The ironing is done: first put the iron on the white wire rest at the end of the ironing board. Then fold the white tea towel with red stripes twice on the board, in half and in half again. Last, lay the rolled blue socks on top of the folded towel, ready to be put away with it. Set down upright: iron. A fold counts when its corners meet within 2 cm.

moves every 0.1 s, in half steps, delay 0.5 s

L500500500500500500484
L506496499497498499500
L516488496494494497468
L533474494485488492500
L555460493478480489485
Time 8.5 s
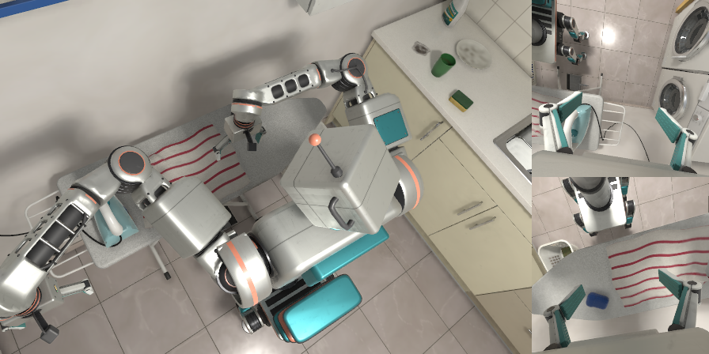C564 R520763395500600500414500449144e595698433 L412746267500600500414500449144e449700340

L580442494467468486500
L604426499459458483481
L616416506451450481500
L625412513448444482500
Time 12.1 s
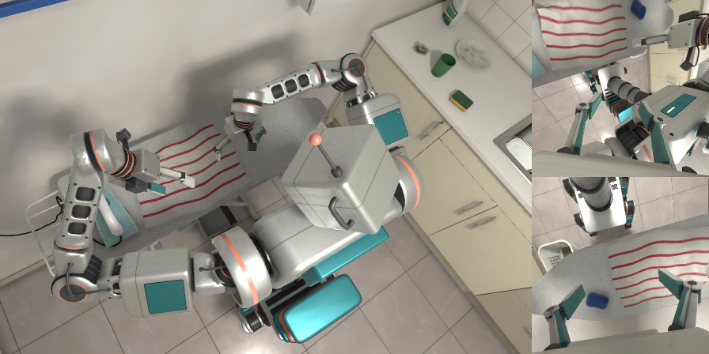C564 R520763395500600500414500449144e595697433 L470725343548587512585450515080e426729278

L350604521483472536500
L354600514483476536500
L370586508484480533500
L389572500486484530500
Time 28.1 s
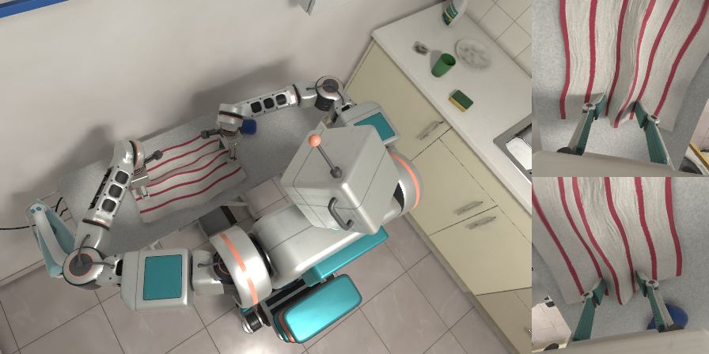C564 R512811416500600500451500587057e592733439 L438811373500600500546500411063e426745290

R502506499500500500490 L500506500499500498490
R503504501499500498490 L499506498499500498490
R501502502499500498490 L500502500500500500490
R500498500500500500490 L500500500500500500490
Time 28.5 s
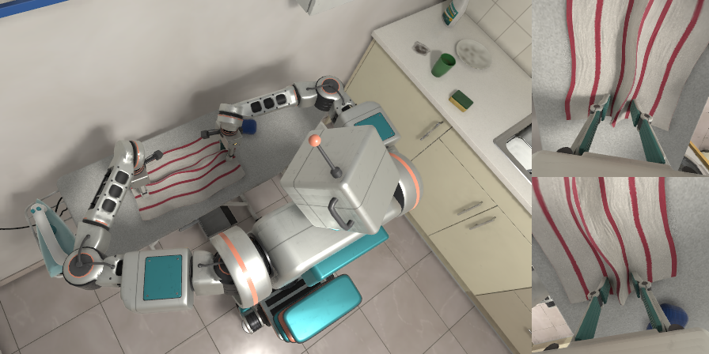C564 R512811416500600500451500587036e592733439 L438810373500600500546500411043e426745290

R497496499500500500492 L502498499498500501490
R499498498500500500492 L500498500500500500490
R500498500500500500493 L501498502500502500482
R500500500
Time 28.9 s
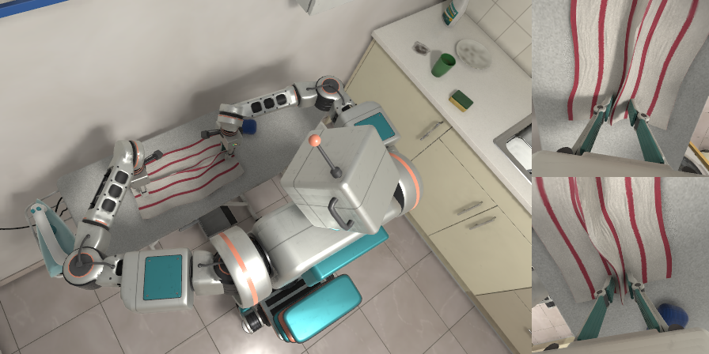C564 R512811416500600500451500587017e592733439 L438810373500600500546500411027e426745290

L500500500
hold
R500500500 L500500500
hold
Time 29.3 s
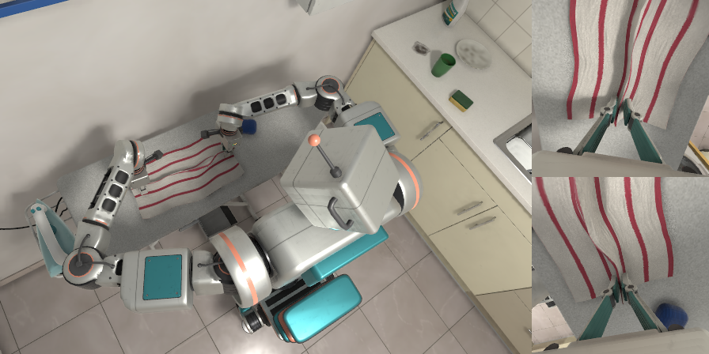C564 R512810416500600500451500587003e592732439 L438810373500600499546500411002e426745290

R500484500 L500484500
R500464500 L500464500
R497438506 L496438505
R491420514500498500500 L492420511500498500500
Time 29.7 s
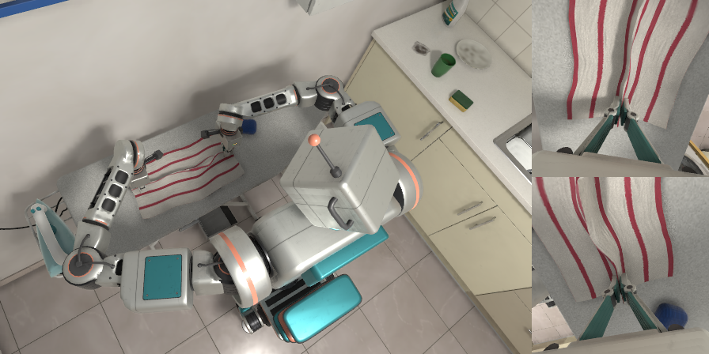C564 R512810416500600500451500587003e592732439 L438810373500600499546500411002e426745290

R478412532 L480412526500496500500
R464412551503496501500 L469414544501492502500
R452418568503494501500 L458418558503490501500
R445422579504492503500 L453422566504490503500
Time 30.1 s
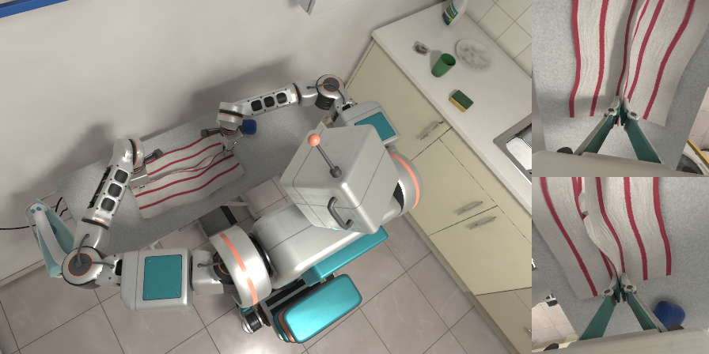C564 R511804416500600500451500587003e592730439 L438804373500600500546500411002e426743290

R444426582504492503500 L451426566504490503500
R443428580504492503500 L451428566504490503500
R451438569504494503500 L458438556504490503500
R462450556504494503500 L465450546504492503500
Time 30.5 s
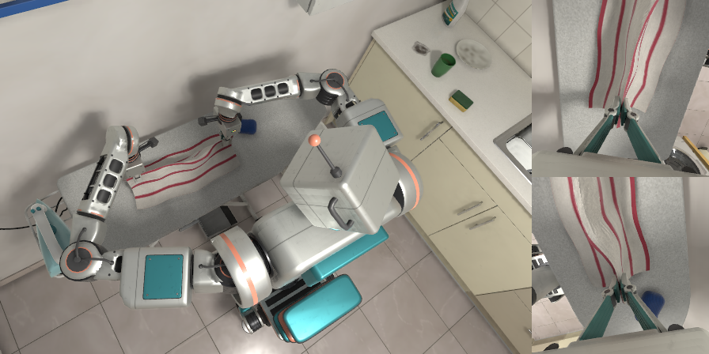C564 R507792423500600500450500586003e590721437 L434792379500600500549500413002e426737295

R476468535 L477468528
hold
hold
hold
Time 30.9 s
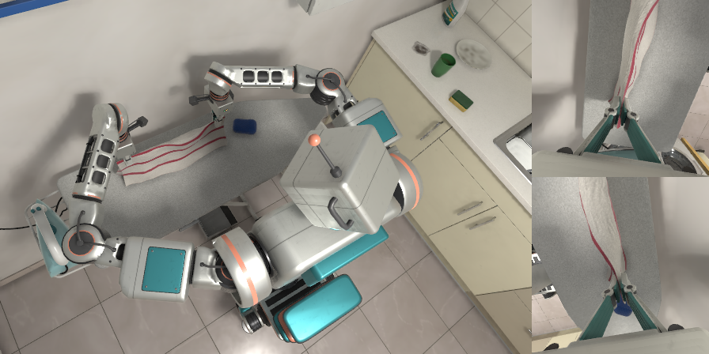C564 R497780436499600501446498584003e583715430 L425780390499600502554502416002e427731305

hold
hold
hold
hold
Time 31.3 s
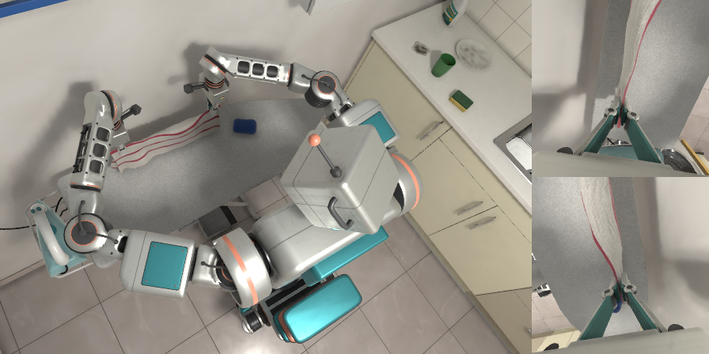C564 R495777440498600502445497583003e580714427 L423777393498600503555503416002e427729308

hold
hold
hold
hold
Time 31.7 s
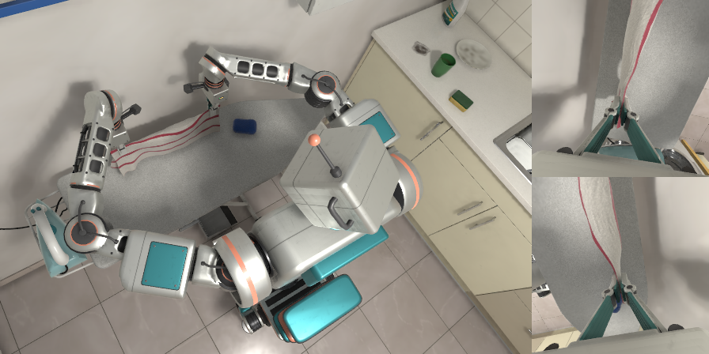C564 R495777440498600503445497583003e580714427 L423777393498600503555504416002e427729308

hold
hold
hold
hold
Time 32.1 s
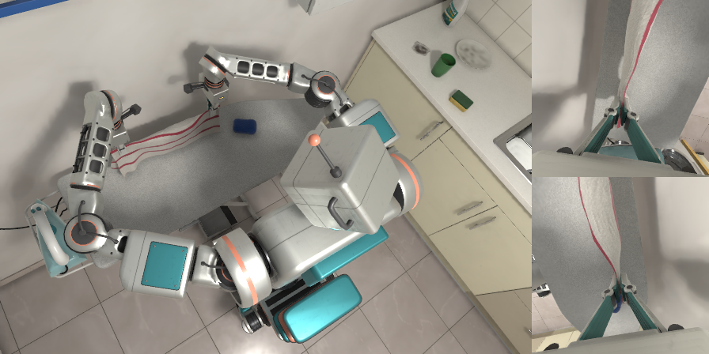C564 R495777440498600503445497583003e580714427 L423777393498600503555503416002e427729308

hold
hold
hold
hold
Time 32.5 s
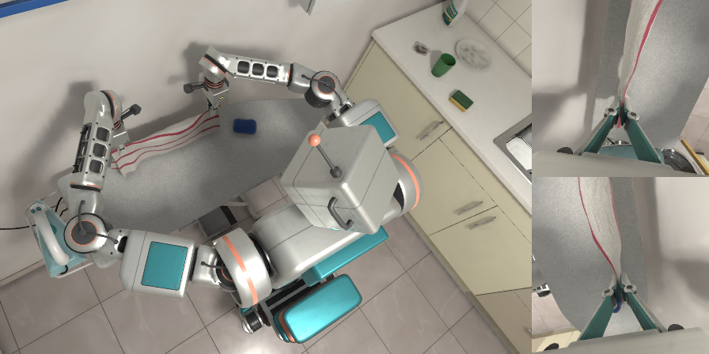C564 R495777440498600503445497583003e580714427 L423777393498600503555503416002e427729308

hold
hold
hold
hold
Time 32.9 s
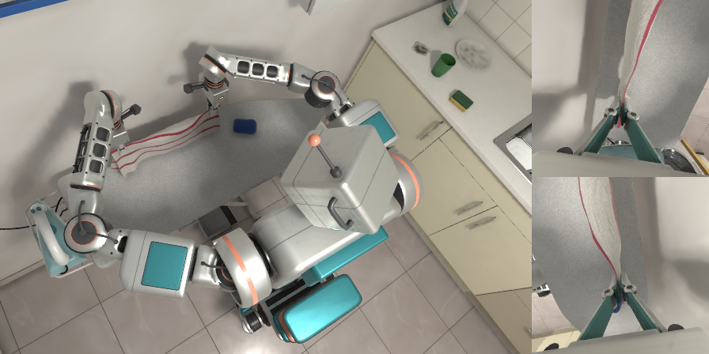C564 R495777440498600503445497583003e580714427 L423777393498600503555503416002e427729308

hold
hold
R509512486503500501500 L510512488
R519524472 L519524472503498501500
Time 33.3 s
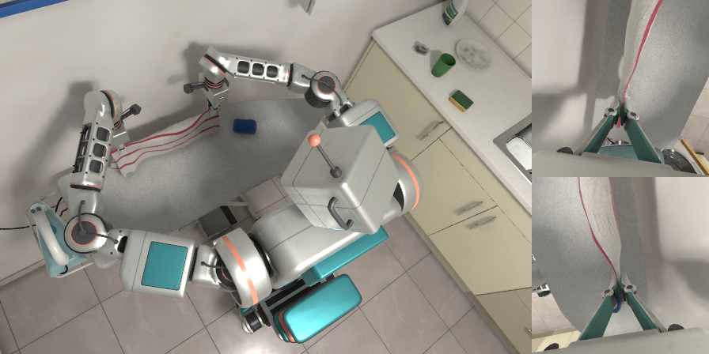C564 R495777440498600503445497583003e580714427 L423777393498600503555503416002e427729308

R530540455504500503500 L532540454504498503500
R537550442504500503500 L539548441505500502500
R544556434504500503500e546528544 L544556434505500502500e493524449
R547560430504500503500 L545560431505500502500e495540421
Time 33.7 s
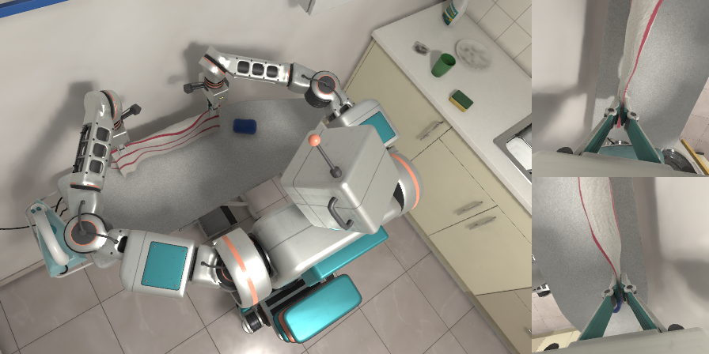C564 R495777440498600503445497583003e580714427 L423777392498600503555503416002e427729308

R548562429504500503500 L546562428
R548562429504500503500 L547564427505500502500
R547564427504498503500 L547564426504500503500
R547564427504498503500 L547564427504500503500
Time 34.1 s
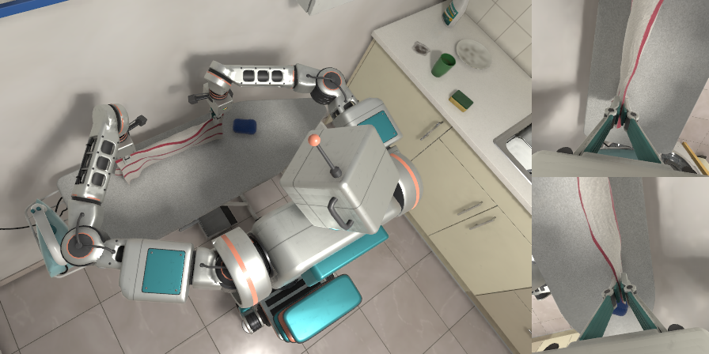C564 R500784432497600506445493583003e587716433 L429784384496600505555506417002e426734298

R547560427 L549560426504500503500
R549554426504500503500 L549554426
R548546425 L550544424503500501500
R550536424 L550536424503500501500
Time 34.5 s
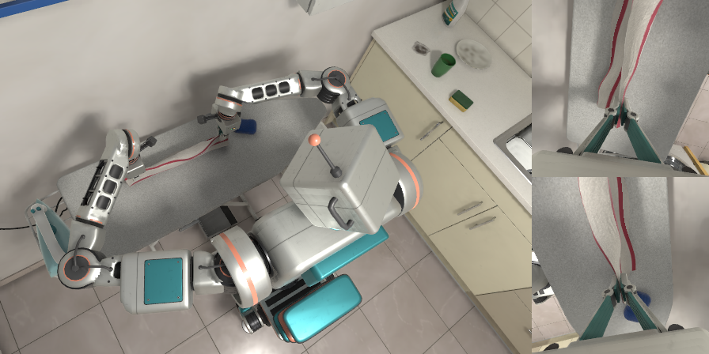C564 R508794420495600508445490583003e592721438 L436794373495600508555510417002e426740285

R551528425 L550528424
R549522426500500500500 L547522427
R545516435 L543516436502500499500
R536512445500500500500 L535512447
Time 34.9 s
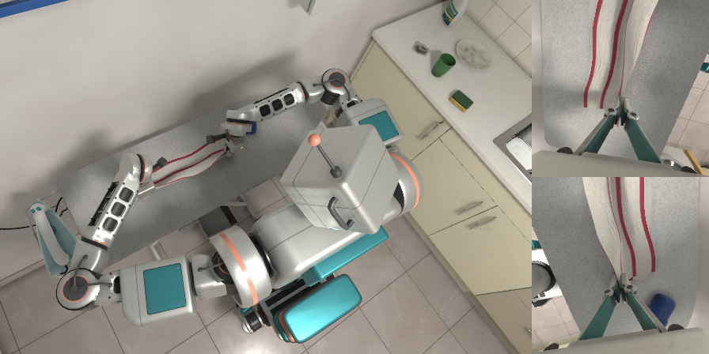C564 R516804407493599510445487583003e594725440 L445804360493599510555512417002e427741273

R524508465 L524508465
hold
hold
L501500497
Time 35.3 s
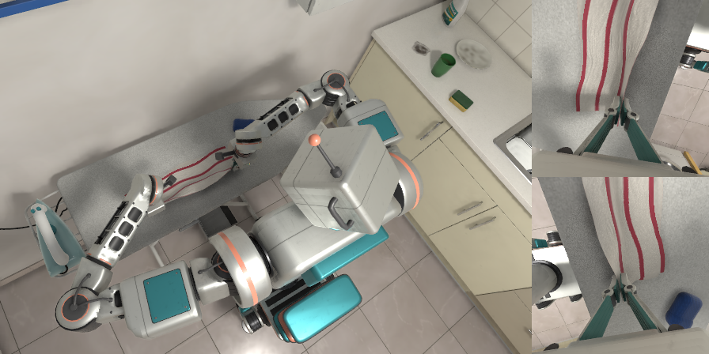C564 R523807397492599511445486583003e594727440 L452807350492599512554514417002e430740262

hold
hold
hold
R505500493500500500519 L503500494497500499519
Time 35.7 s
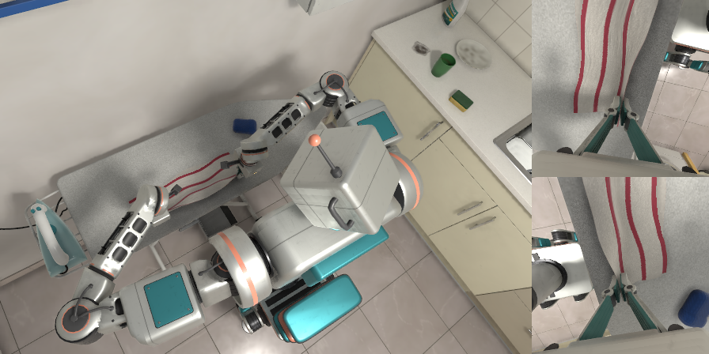C564 R526808393492599511445486583003e594727440 L455808346493599512554514417002e431739258

R510498485499500498540 L509498486495500498540
R515496476495500496540 L516496478491500496540
R515494474493500495540 L518494475490500494540
R517494473490500494522e501514502 L517492473486500491519
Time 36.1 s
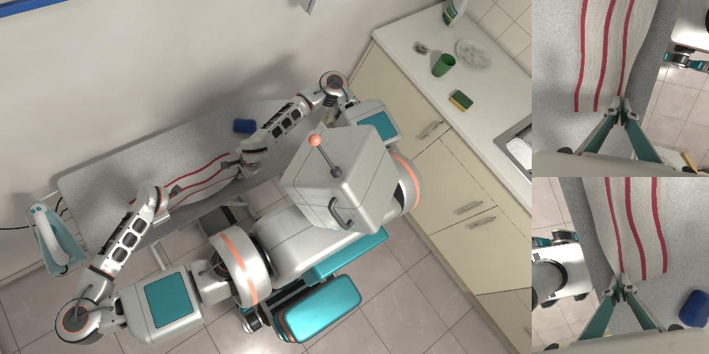C564 R526808393492599511445487583003e593727440 L455808345493599512554514417002e431739258

R519494472490500494510 L517492473486500491508
R521492471489500492500 L517490473486500491500
R521490471490500494500 L519490472488500490500
R519486472490500494500 L519484472489500492500
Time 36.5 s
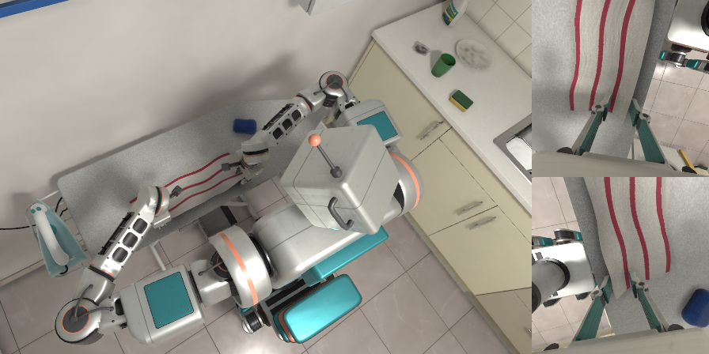C564 R528807389494599509445489583056e593727440 L457807342495600508555509417057e431739258

R517478473493500495500 L517478473489500492500
R512458480 L514458479
R507442487496500497500 L511444487494498497503
R497446506 L508448502497490499500
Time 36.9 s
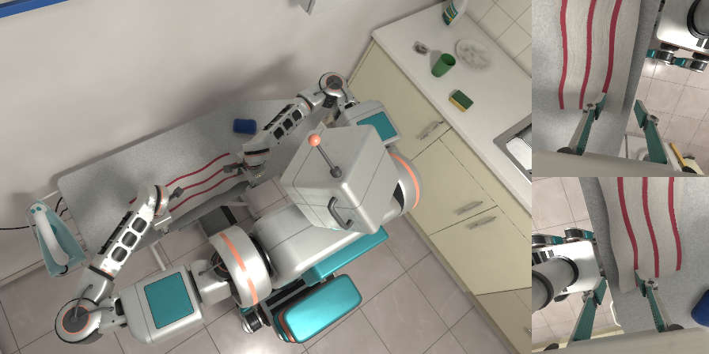C564 R531806385498600503445496583062e593729440 L460806338500600501555501416062e431738258

R486460530497500499497 L510464515497478499509
R472476558 L513478534498460501500
R461480575500500500494 L518482547498446501507
R456486587 L524482558501436502500
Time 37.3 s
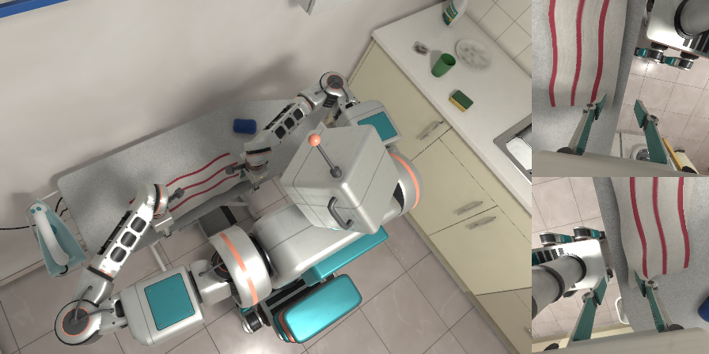C564 R533801382500600501445499583062e594727440 L462800335502600497555496417062e431737257

R453494591 L526482561501430502508e482512577
R454504592 L527486563501426502500
R452510593500500500497 L526488566501424502507
R452514593e498512501 L526494566501424502500
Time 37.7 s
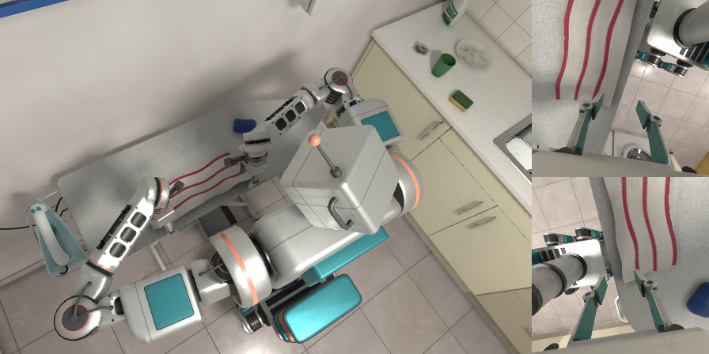C564 R530795388500600500445500583056e596723441 L464795338503600496569495427078e429738263

R451516592 L526496566502424504508
R453518591 L526498566502424504500
R456518587503500501497 L527500565501426502508
R462516577 L527500565501426502500
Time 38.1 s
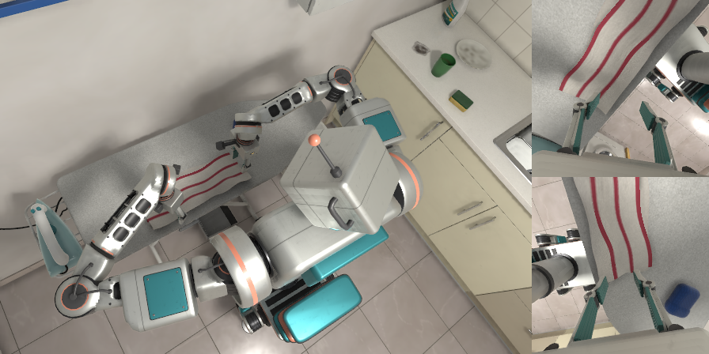C564 R522795405500600500445500583053e597722441 L468792349503600498593496464093e427741276

R469512562 L527500565501426502507
R480508540 L527500563501428502500
L525500559501432502500
L519500549501444502500
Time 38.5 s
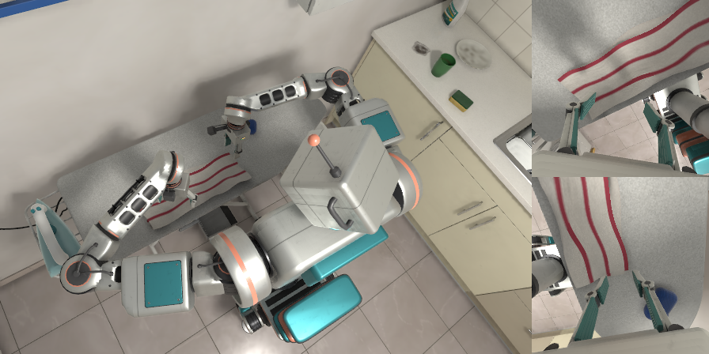C564 R514798419501600499445501583050e595724441 L472792360502600499600498505110e426744290

L514500535501458502500
L509500520501476502500
L505500509501488502503
hold
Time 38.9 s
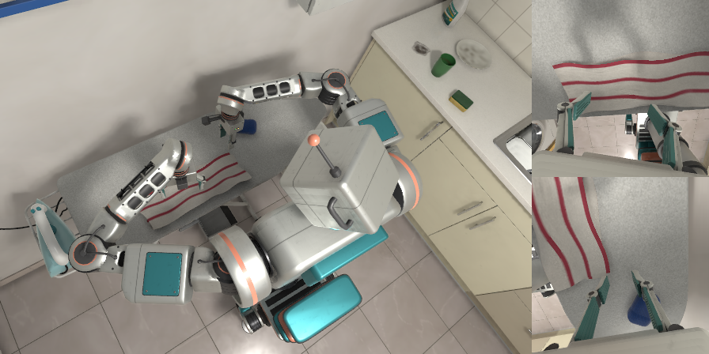C564 R511799425500600500445500583050e593725440 L476792370501600500590499543117e427748303

hold
hold
hold
hold
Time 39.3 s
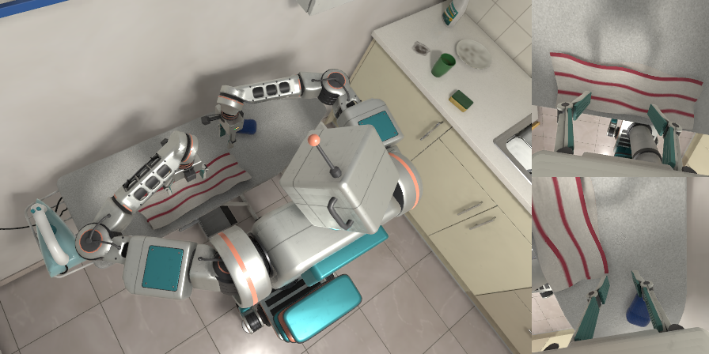C564 R511799425500600500445500583050e593725440 L478792373500600500583500555119e428749308

R500520504501500502500
R498540510505500504500
R499560512507500505500
R499562512507500505500
